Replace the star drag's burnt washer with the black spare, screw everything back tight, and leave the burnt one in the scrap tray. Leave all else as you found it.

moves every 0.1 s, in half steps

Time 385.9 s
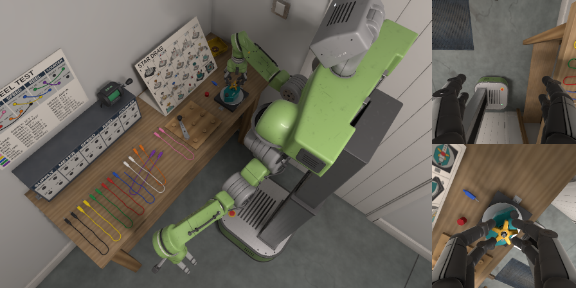C562 R538795496500600499600500506026t518479647i518521647m482522647r482478647e595743445 L479786290500600501422500562126t518574647i518426647m482426647r482574647e534748338

R490498495503386501500
R493498494503386501500
R495500493501394502500
R498510494500432500500
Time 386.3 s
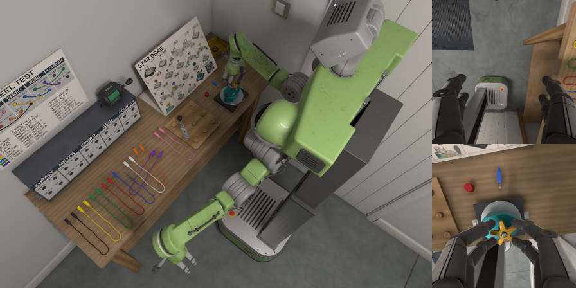C562 R536795495500600500565500576026t518479647i518521647m482522647r482478647e594739444 L479786290500600501422500562126t518574647i518426647m482426647r482574647e534748338

R501520497500474500500t500503500i500497500m500497500r500503500
R502520499t500505500i500495500m500494500r500505500
R503514501t500505500i500495500r500505500
R503508501t500505500i500495500m500500499r500505500
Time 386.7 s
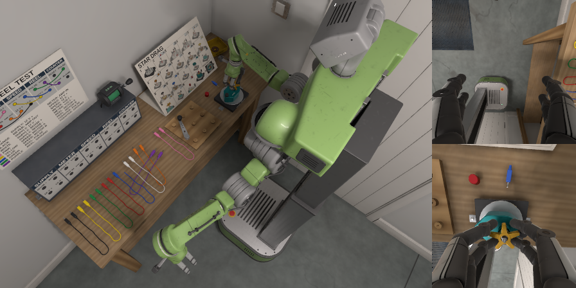C562 R536798495500600500555500583018t518483647i518517647m482519647r482481647e594741444 L479786290500600501422500562126t518574647i518426647m482426647r482574647e534748338

Rt500505500i500495500m500500499r500501500
Rt500505500i500495500
Rt500505500i500495500
Rt500503499i500495498m500494499r500507498
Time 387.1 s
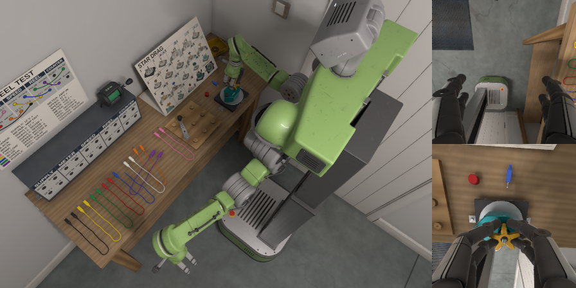C562 R536799494500600500555500583007t518489647i518512647m482520647r482481647e594741444 L479786290500600501422500562126t518574647i518426647m482426647r482574647e534748338

Rt500506497i500490495m500487496r500514495
Rt500510494i500484491m500480492r500521491
R502500499500504500500t500508496i500488494m500483494r500519493
R505498502500532500500t500505497i500492496m500487495r500515494
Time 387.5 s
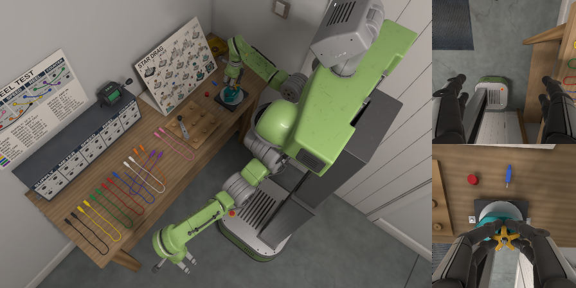C562 R536799495500600500558500581001t519491645i518509645m482518646r482483646e594741444 L479786290500600501422500562126t518574647i518426647m482426647r482574647e534748338

R508498505500574500500
R513498506500604500500
R514498503500612500500t500506497i500490496m500485494r500517494
R513498501500614500500t500508497i500489495m500483494r500519493
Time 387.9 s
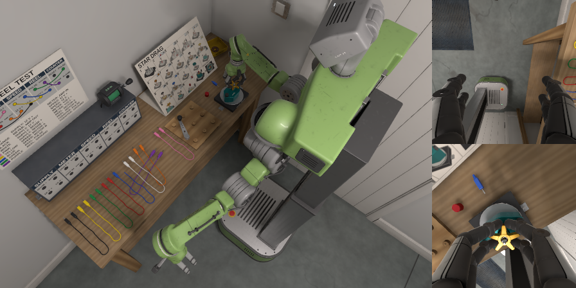C562 R538799496500600499598500522002t519491645i518509645m482518646r482483646e594744445 L479786290500600501422500562126t518574647i518426647m482426647r482574647e534748338

R515498499500614500500t500509496i500487494m500481492r500521491
R516498496500614500500
R514498493500614500500
R512498491500614500500
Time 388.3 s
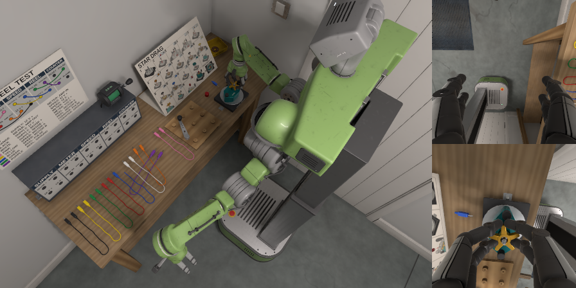C562 R540799496499600500587500451001t519491645i518508645m482518646r482483646e596748444 L479786290500600501422500562126t518574647i518426647m482426647r482574647e534748338

R511498490500614500500
R508498488499614498500
R506498487497614499500
R503498486498614501500
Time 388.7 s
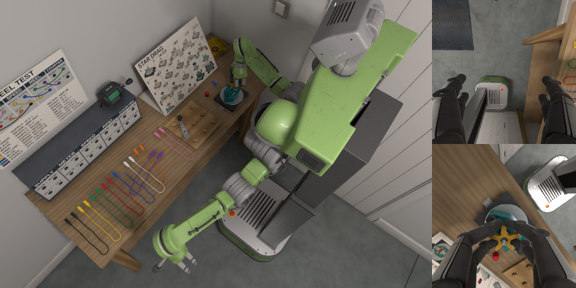C562 R541799493499600500513500401001t519491645i518508645m482518646r482483646e597752442 L479786290500600501422500562126t518574647i518426647m482426647r482574647e534748338

R501498487498614501500
R498498488497614499500
R496498489499614498500
R494498489500614500500
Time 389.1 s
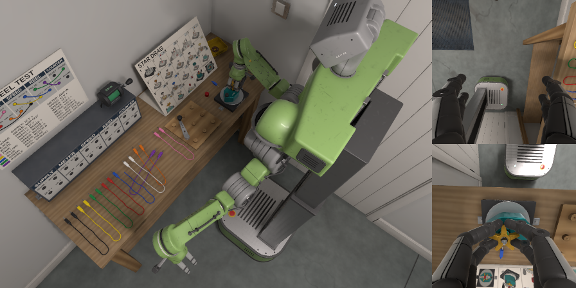C562 R541799491500600500435500424001t519491645i518508645m482518646r482483646e597756442 L479786290500600501422500562126t518574647i518426647m482426647r482574647e534748338

R493498492498614501500
R492498495498614501500
R490498497498614501500
R491498499500614500500
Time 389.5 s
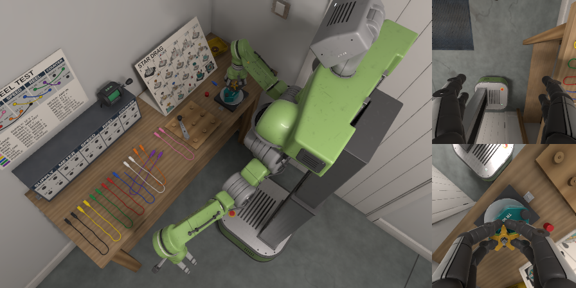C562 R539799490500600500401500486001t519491645i518508645m482518646r482483646e595759443 L479786290500600501422500562126t518574647i518426647m482426647r482574647e534748338

R490498502500614500500
R491498503498614501500
R491498505498614501500i500489495r500521491
R496498506500590500500t500504498i500494498m500490497r500511496
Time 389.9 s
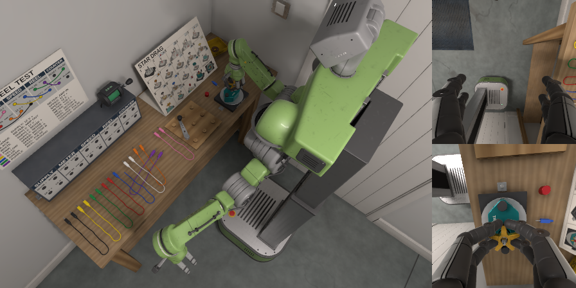C562 R536799491500600499429500571001t519491645i518508645m482518646r482483646e593762445 L479786290500600501422500562126t518574647i518426647m482426647r482574647e534748338

R499496503501546502500t500499500i500499500m500499500r500500501
R503488501i500501500m500501500r500499500
R502474499t500499500i500501500m500501500r500499500
R506472498500474500500t500498500i500502499m500501499r500499499
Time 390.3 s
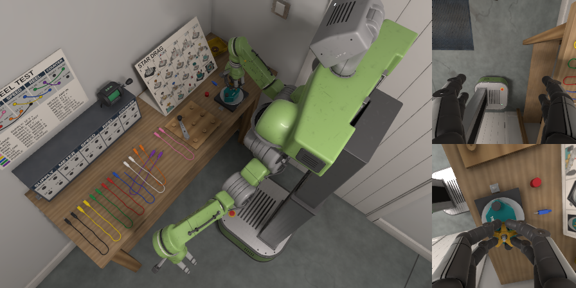C562 R536797491499600500438500578004t519490645i518510645m482519646r482481647e592761445 L479786290500600501422500562126t518574647i518426647m482426647r482574647e534748338

R509484495500430500500t500495500i500505500m500503500r500497499
R512496493500398500500t500491501i500510501m500505500r500495500
R513500495500386500500t500492501i500509501r500498500
R514500497500384500500t500494501i500507501m500501500
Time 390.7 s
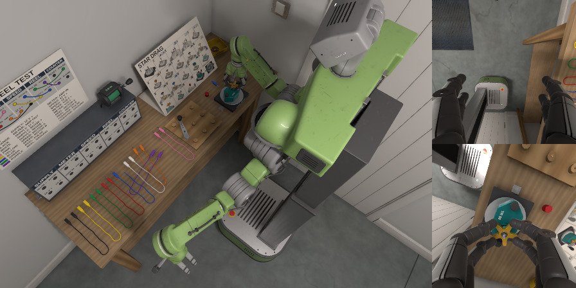C562 R538795490499600499401500515021t519481646i518518646m482524646r482478646e594758444 L479786290500600501421500562126t518574647i518426647m482426647r482574647e534748338

R513500500500386500500m500498500
R513500501502386499500
R512500504502386499500
R511498507500384500500i500501500
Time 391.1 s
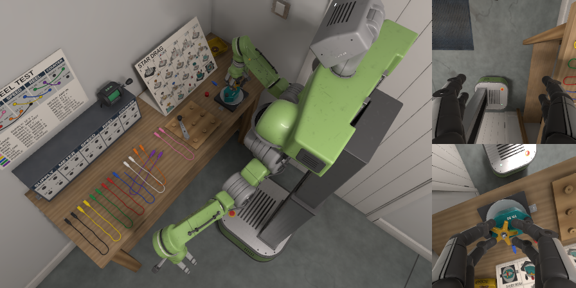C562 R540795490500600500422500437025t519479646i518520646m482521646r482478646e596755442 L479786290500600501422500562126t518574647i518426647m482426647r482574647e534748338

R512498508500384500500
R510500511501386502500
R506500511501386502500
R502498512500386500500
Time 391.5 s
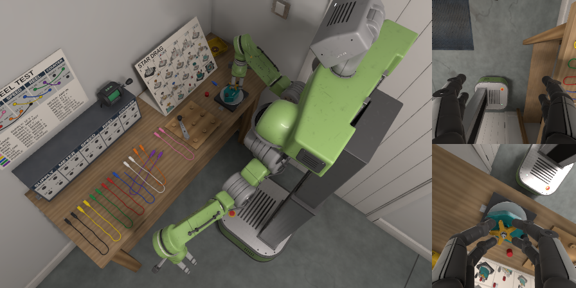C562 R541795493499600499495499400026t519479646i518521646m482521646r482478646e597751442 L479786290500600501422500562126t518574647i518426647m482426647r482574647e534748338

R502498512502386499500
R500498511503386501500
R497500510501384502500
R495500508500384500500
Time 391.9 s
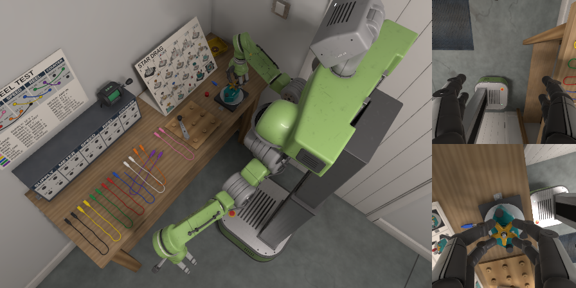C562 R540795495500600499571500430026t519479646i518521646m482521646r482478646e596747443 L479786290500600501422500562126t518574647i518426647m482426647r482574647e534748338

R494498507500386500500
R491498503501386502500
R492500501501386502500
R491500499501386502500
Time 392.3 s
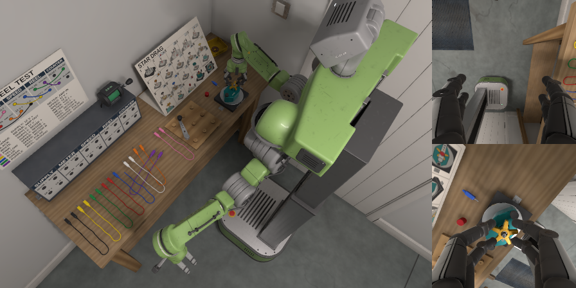C562 R538795496500600499600500495026t519479646i518521646m482521646r482478646e595743445 L479786290500600501422500562126t518574647i518426647m482426647r482574647e534748338

R491498499501384502500
R492498496501384502500
R493498494501386502500
R495504493501410502500
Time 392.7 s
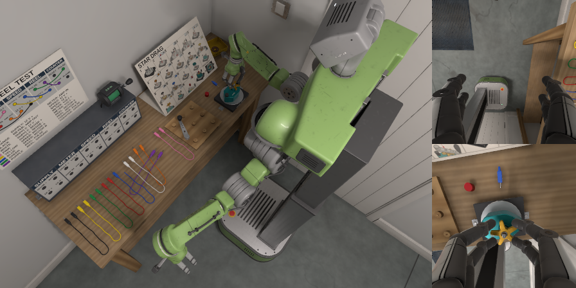C562 R536795495500600499564501577026t519479646i518521646m482521646r482478646e594740445 L479786290500600501422500562126t518574647i518426647m482426647r482574647e534748338

R499514496501454502500
R501520497500488500500t500505500i500496500m500496500r500504500
R503518501
R504512500t500505500r500504500
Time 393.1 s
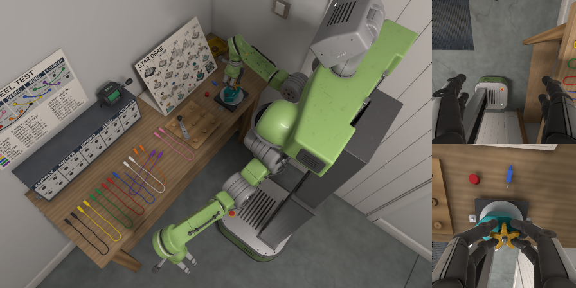C562 R536799494500600499555500584019t519483646i518518646m482520646r482481646e594740444 L479786290500600501422500562126t518574647i518426647m482426647r482574647e534748338

Rt500505500i500496500m500501500r500504500
Rt500505500i500496500r500499500
Rt500505500i500496500r500499500
Rt500504500i500496500
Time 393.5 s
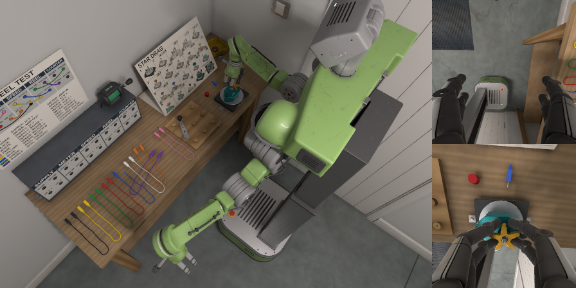C562 R536799494500600499555501584009t519489646i518514646m482521646r482480647e594741444 L479786290500600501422500562126t518574647i518426647m482426647r482574647e534748338

Ri500496500
R502500499i500496500r500501500
Rt500504498i500496498m500494498r500507498
R503500501500504500500t500507497i500492496m500489497r500512496
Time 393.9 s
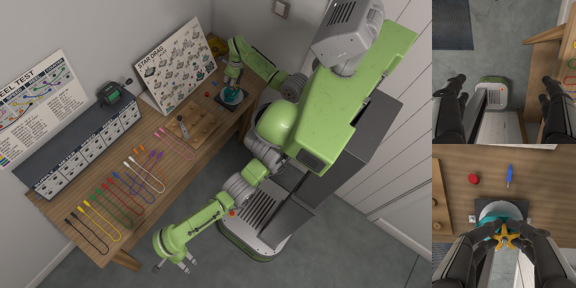C562 R536799494500600500555501583004t519491646i518511646m482520646r482482646e594741444 L479786290500600501422500562126t518574647i518426647m482426647r482574647e534748338

R505500502500518500500m500490497r500510496
R508498504500556500500t500507497i500492496m500489497r500511496
R511498507500594500500t500508497i500490496m500488496r500512496
R513498506500612500500t500509496i500489495m500486495r500514495
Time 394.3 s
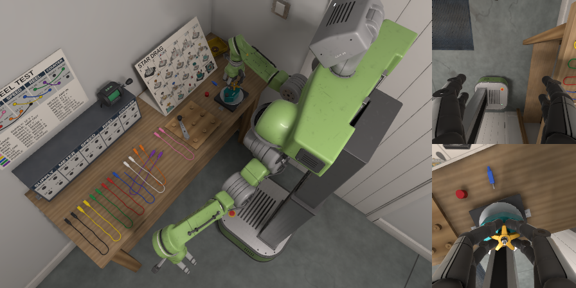C562 R537799495500600499587500549002t519492646i518510645m482519646r482483646e594742444 L479786290500600501422500562126t518574647i518426647m482426647r482574647e534748338

R514498503500614500500t500510495i500487494m500484494r500516494
R515498501500614500500t499511494i500485493m500482493r500518493
R516498498500614500500
R515498494500614500500
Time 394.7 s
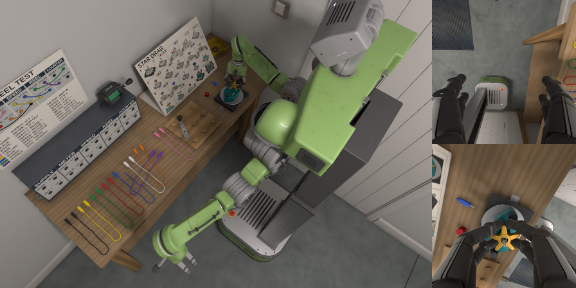C562 R539799496499600500598501478001t519492646i518509645m482518646r482483646e596746444 L479786290500600501422500562126t518574647i518426647m482426647r482574647e534748338

R512498493500614500500
R511498490499614498500
R510498488497614499500
R506498487498614501500
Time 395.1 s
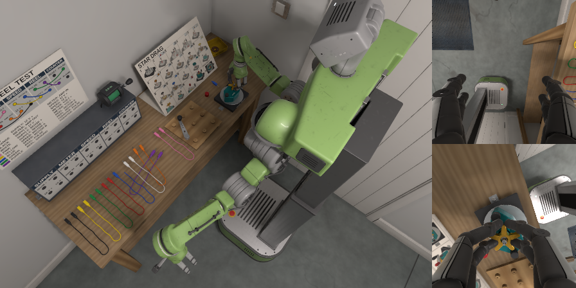C562 R541799494499600500540500409001t518492645i518509645m482518646r482483646e597750443 L479786290500600501422500562126t518574647i518426647m482426647r482574647e534748338

R506498487500614500500
R501498487500614500500
R500498487498614501500
R498498488498614501500
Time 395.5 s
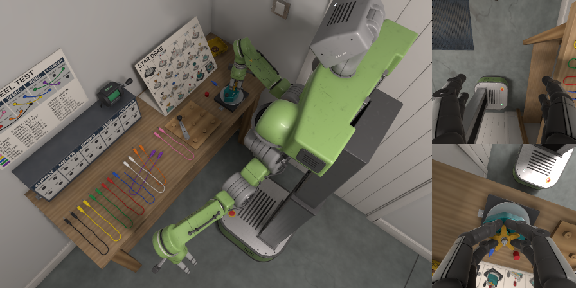C562 R541800492499600500459500409001t518492645i518509645m482518646r482483646e598755442 L479786290500600501422500562126t518574647i518426647m482426647r482574647e534748338

R496498489497614499500t500511495i500487494
R492498490497614499500
R491498493498614501500
R492498495500614500500
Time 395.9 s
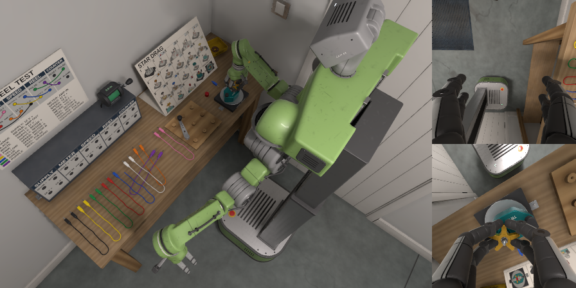C562 R539800490500600500405500468001t519492645i518509645m482518646r482483646e596758442 L479786290500600501422500562126t518574647i518426647m482426647r482574647e534748338

R490498497500614500500e491506505
R489498500498614501500
R491498503498614501500
R491498505500614500500
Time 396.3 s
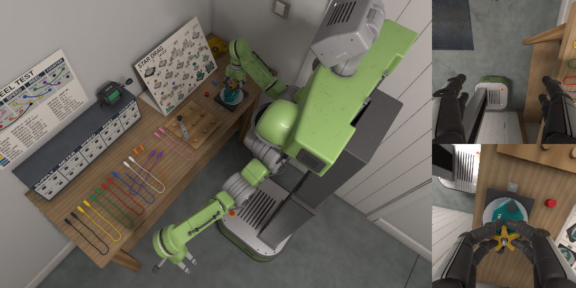C562 R537800490500600499413500549001t519492645i518509645m482518646r482483646e594760444 L479786290500600501422500562126t518574647i518426647m482426647r482574647e534748338

R494498507500604500500t500508497i500491496m500488496r500513495
R498496505501564502500t500502499i500497499m500496499r500504499
R501492502t500499500i500501500m500501500r500499500
R502480499t500499500i500501500m500501500r500499500
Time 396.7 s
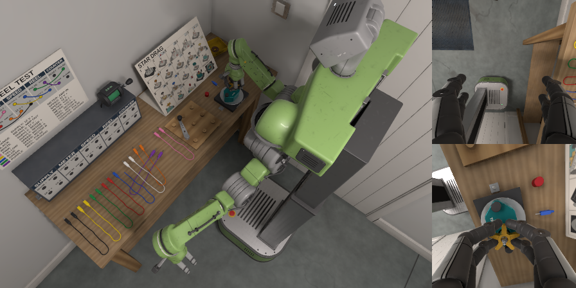C562 R536799491500600500438500578004t519490646i518510645m482520646r482481646e593761445 L479786290500600501422500562126t518574647i518426647m482426647r482574647e534748338

R504470499500488500500t500499500i500502500m500501500r500498500
R507478495500448500500t500498500i500502500m500502500r500498500
R511492494500408500500t500490500i500509500m500507500r500494500
R513500495500390500500t500490500i500509501m500505500r500496500
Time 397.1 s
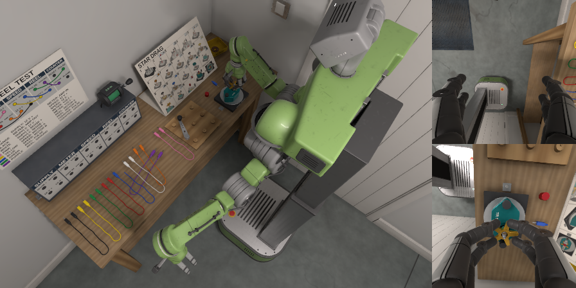C562 R537795490499600500410499543014t519485646i518515645m482523646r482478646e593758444 L479786290500600501422500562126t518574647i518426647m482426647r482574647e534748338

R514500497500386500500t500492500i500508501m500503500r500498500
R513500500500384500500m500499500r500501500
R513500501500384500500m500497500
R514500503500386500500
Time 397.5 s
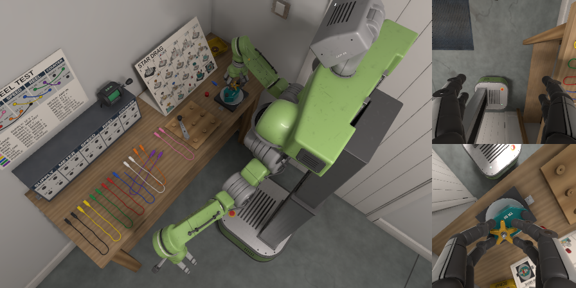C562 R539795490500600499408499462025t519479646i518520646m482523646r482478646e596755443 L479786290500600501422500562126t518574647i518426647m482426647r482574647e534748338

R512498504500386500500i500501500
R511498507500386500500t500499500
R510500509503386501500
R508500510503386501500
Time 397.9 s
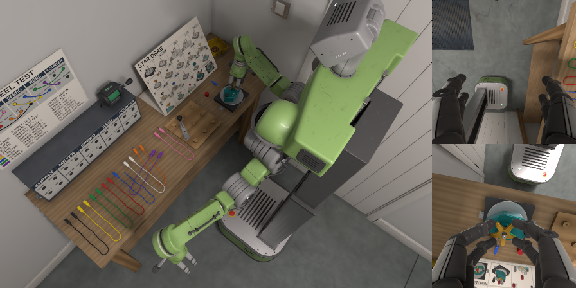C562 R541795492500600500456499410026t519479646i518521646m482522646r482478646e597752442 L479786290500600501422500562126t518574647i518426647m482426647r482574647e534748338

R504498511500384500500
R502498512500384500500
R500500513501386502500
R497500510503386501500
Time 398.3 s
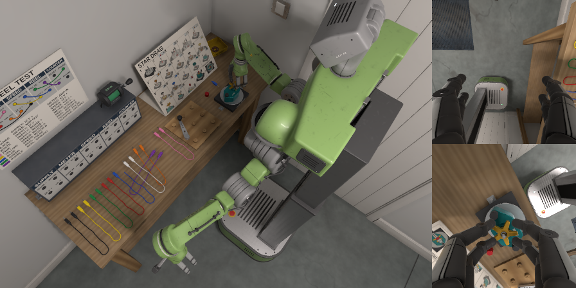C562 R541795494499600499547500412027t519478646i518521646m482522646r482478646e597748443 L479786290500600501422500562126t518574647i518426647m482426647r482574647e534748338

R495498508503386501500
R494498507500384500500
R494498507500386500500
R491498503501386502500
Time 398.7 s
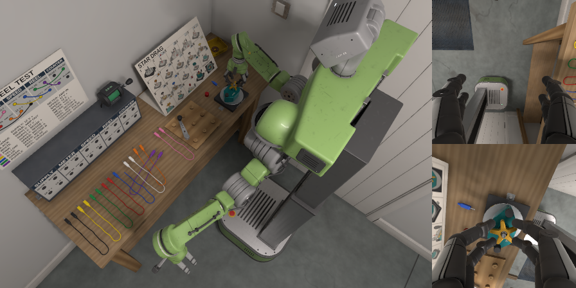C562 R539795496500600499597500476027t519478646i518521646m482522646r482478646e595744444 L479786290500600501422500562126t518574647i518426647m482426647r482574647e534748338

R490498502501386502500
R491498499501384502500
R492498496503384501500
R493500494501386502500
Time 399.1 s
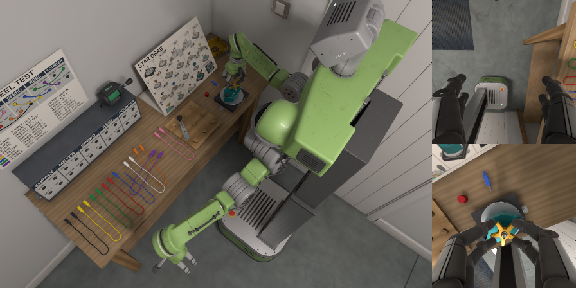C562 R537795496500600500588500548027t519478646i518521646m482522646r482478646e594740445 L479786290500600501422500562126t518574647i518426647m482426647r482574647e534748338

R495502491501396502500
R498512494500436500500e499506498
R501518497500476500500t500502500i500497500m500498500r500503500
R503518501t500504500i500496500m500496500r500504500
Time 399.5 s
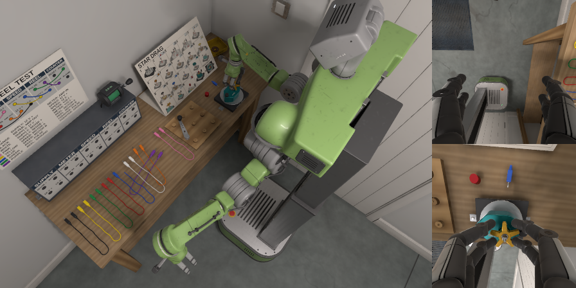C562 R536798494500600500554500584025t519479646i518520646m482521646r482479646e594741444 L479786290500600500422500562126t518574647i518426647m482426647r482574647e534749338

R503514501r500504500
Rt500504500i500496500m500496500r500504500
Rt500504500i500496500m500502500r500499500
Rt500504500i500496500m500502500r500499500
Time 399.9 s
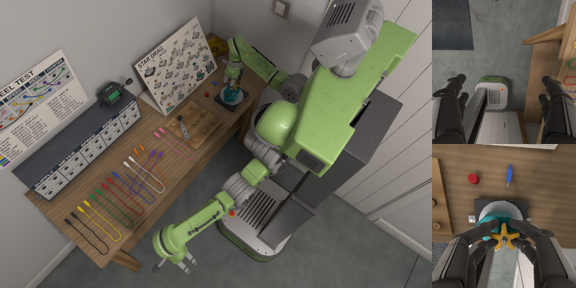C562 R536799494500600500555500584015t519484646i518515646m482520646r482481647e594741444 L479786290500600501422500562126t518574647i518426647m482426647r482574647e534749338

Rt500504500i500496500
Rt500504500i500496500
Rt500504500i500496500
Rt500501499i500498499m500497499r500504499
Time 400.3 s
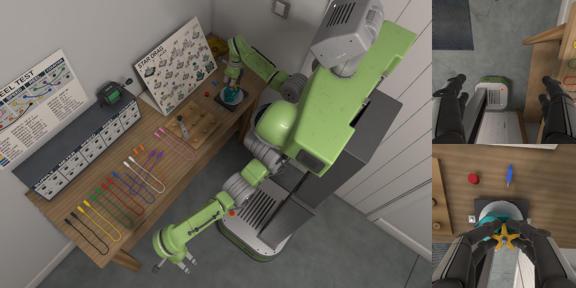C562 R536799494500600500555500584007t519489646i518512646m482521646r482480647e594741444 L479786290500600501422500562126t518574647i518426647m482426647r482574647e534749338

R503500501500502500500t500505498i500492497m500489497r500511497
R503500501500508500500t500509496i500485493m500482494r500518494
R505498502500536500500t500510496i500484493m500483494r500518493
R508498505500576500500m500483494
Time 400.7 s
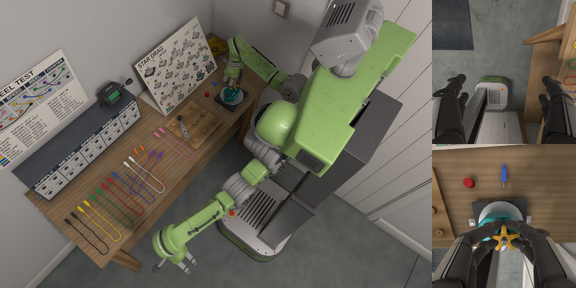C562 R536800495500600499569500572001t519491645i518509645m482518646r482483646e594742444 L479786290500600501422500562126t518574647i518426647m482426647r482574647e534749338

R513498506500604500500r500518493
R514498503500614500500t500510495i500485492m500481493r500520492
R513498501500616500500m500482493
R515498499500614500500
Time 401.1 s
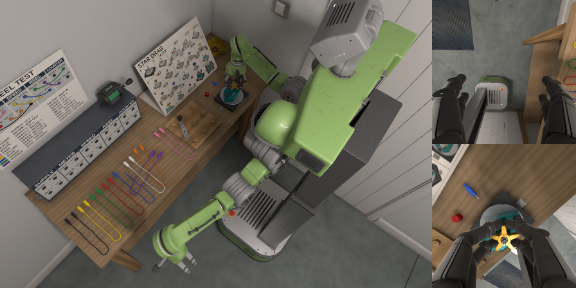C562 R538800496500600500600500498001t519491645i518508645m482518646r482483646e595746444 L479786290500600501422500562126t518574647i518426647m482426647r482574647e534749338

R514498497500614500500i500485493
R512498493500614500500
R512498491500614500500
R511498490498614501500
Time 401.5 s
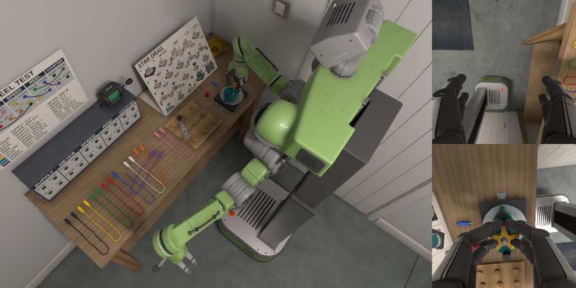C562 R540800495499600500574501433001t519491645i518508645m482518646r482483646e597750443 L479786290500600501422500562126t518574647i518426647m482426647r482574647e534749338

R508498488497614499500
R506498487499614498500
R503498486499614498500
R501498487498614501500
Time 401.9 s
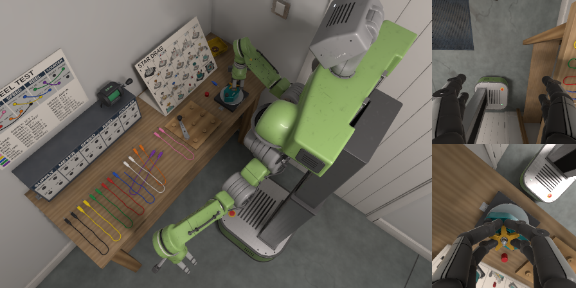C562 R541800493500600500500500400001t519491645i518508645m482518646r482483646e597754442 L479786290500600501422500562126t518574647i518426647m482426647r482574647e534749338

R498498488498614501500e499508498
R496498489500614500500
R494498489500614500500
R493498492498614501500
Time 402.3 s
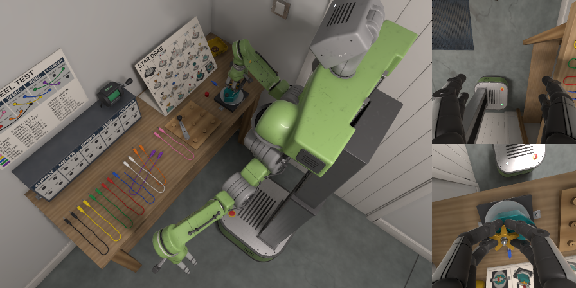C562 R540800491500600501426500433001t519491645i518508645m482518646r482483646e597756442 L479786290500600501422500562126t518574647i518426647m482426647r482574647e534749338

R492498495498614501500
R490498497498614501500
R491498499498614501500
R490498502498614501500
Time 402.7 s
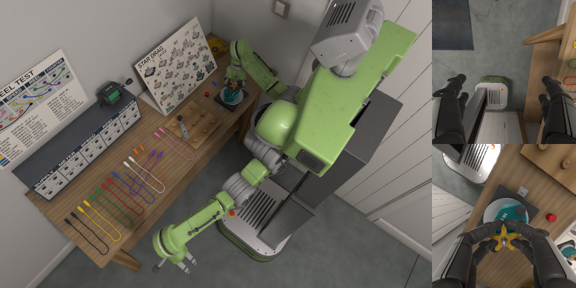C562 R538800490500600500402500520001t519491645i518508645m482518646r482483646e595760443 L479786290500600501422500562126t518574647i518426647m482426647r482574647e534749338

R491498503500614500500
R493498505500614500500t499509496i500486493m500483493r500519492
R496498506500584500500t500504498i500493497m500492497r500509497
R499496503498540501500t500499500i500499500m500499500r500500501
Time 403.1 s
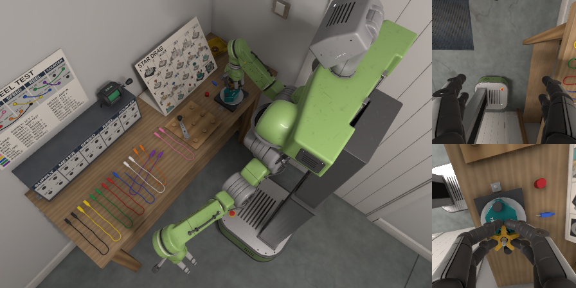C562 R536800491500600500436500577002t519491645i518508645m482518646r482482646e592762445 L479786290500600501422500562126t518574647i518426647m482426647r482574647e534749338

R502486499i500501500m500501500r500499500
R502472499501500502500t500499500i500502500m500501500r500499500e500478500 Le500502500
R506472498501470502500t500498499i500502499m500501499r500498499
R509486495500426500500t500494500i500506500m500504500r500496499
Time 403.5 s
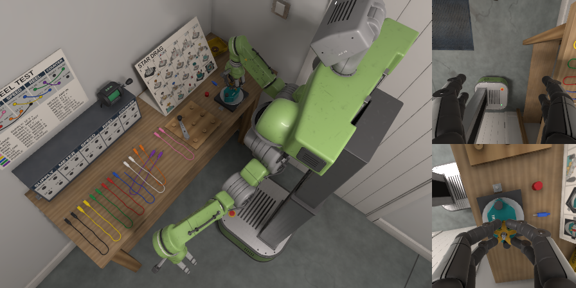C562 R536795491499600499427500568006t519489645i518511645m482520646r482481646e593759445 L479786290500600501421500562126t518574647i518426647m482426647r482574647e534749338

R512500493502396499500t500491501i500510501m500505501r500495500
R513500495500386500500t500492502r500498501
R515500499500384500500i500507501m500501500
R515498501500384500500t499497501m500498500r500501500
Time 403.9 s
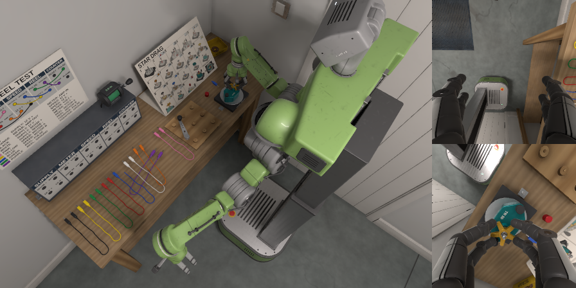C562 R538796490500600500400500503023t519480646i518519646m482524646r482477647e595756443 L479786290500600501422500562126t518574647i518426647m482426647r482574647e534749338

R513498501500386500500
R512500504500386500500
R511500507501386502500
R510500509501386502500
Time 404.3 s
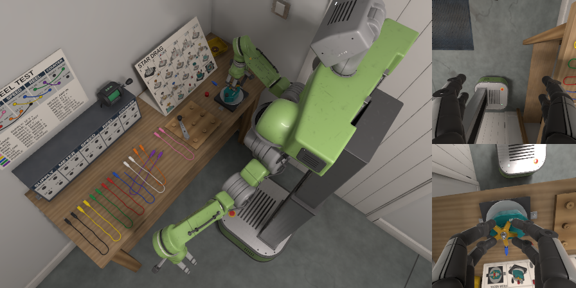C562 R540796491500600499431499428026t518479647i518521646m482522646r482478646e597753442 L479786290500600501422500562126t518574647i518426647m482426647r482574647e534749338

R508498510503384501500
R506498511502384499500
R504500511500386500500
R502498512500386500500
